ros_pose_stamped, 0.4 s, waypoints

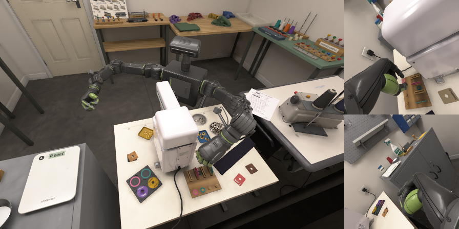R 584 -289 907, 35 92 -18, 94 -35 0, 0, tips 21 44 80, 17 48 125, 6 44 74, -10 40 66, -22 39 60. L 600 333 926, -4 -1 -100, -81 58 2, 6, tips 15 -32 125, 15 -62 125, 7 -44 74, -10 -40 66, -21 -39 60. Base. Camera 941 327 1515, -62 -27 -73, -44 90 4
right_pose: {position: {x: 0.5839, y: -0.2891, z: 0.9065}, orientation: {x: -0.632, y: -0.435, z: -0.526, w: 0.366}}
right_gripper: {position: 0.0000}
right_thumb: {thumb_x: 0.0210, thumb_y: 0.0443, thumb_z: 0.0802}
right_index: {index_x: 0.0174, index_y: 0.0481, index_z: 0.1246}
right_middle: {middle_x: 0.0060, middle_y: 0.0436, middle_z: 0.0745}
right_ring: {ring_x: -0.0101, ring_y: 0.0403, ring_z: 0.0663}
right_little: {little_x: -0.0224, little_y: 0.0386, little_z: 0.0596}
left_pose: {position: {x: 0.5996, y: 0.3326, z: 0.9260}, orientation: {x: 0.458, y: -0.889, z: -0.005, w: 0.018}}
left_gripper: {position: 0.0061}
left_thumb: {thumb_x: 0.0152, thumb_y: -0.0316, thumb_z: 0.1245}
left_index: {index_x: 0.0153, index_y: -0.0618, index_z: 0.1254}
left_middle: {middle_x: 0.0065, middle_y: -0.0435, middle_z: 0.0740}
left_ring: {ring_x: -0.0097, ring_y: -0.0401, ring_z: 0.0661}
left_little: {little_x: -0.0215, little_y: -0.0392, little_z: 0.0596}
base: {forward: 0.0000, left: 0.0000, turn_left: 0.000}

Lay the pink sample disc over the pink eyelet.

right_pose: {position: {x: 0.5837, y: -0.2892, z: 0.9067}, orientation: {x: -0.631, y: -0.435, z: -0.527, w: 0.366}}
right_thumb: {thumb_x: 0.0205, thumb_y: 0.0443, thumb_z: 0.0804}
right_index: {index_x: 0.0174, index_y: 0.0480, index_z: 0.1250}
right_middle: {middle_x: 0.0061, middle_y: 0.0433, middle_z: 0.0753}
right_little: {little_x: -0.0224, little_y: 0.0386, little_z: 0.0595}
left_pose: {position: {x: 0.6065, y: 0.3275, z: 0.8195}, orientation: {x: 0.363, y: -0.932, z: -0.003, w: 0.002}}
left_thumb: {thumb_x: 0.0153, thumb_y: -0.0317, thumb_z: 0.1245}
left_index: {index_x: 0.0159, index_y: -0.0624, index_z: 0.1253}
left_middle: {middle_x: 0.0065, middle_y: -0.0435, middle_z: 0.0742}
left_ring: {ring_x: -0.0097, ring_y: -0.0401, ring_z: 0.0662}
left_little: {little_x: -0.0213, little_y: -0.0393, little_z: 0.0597}
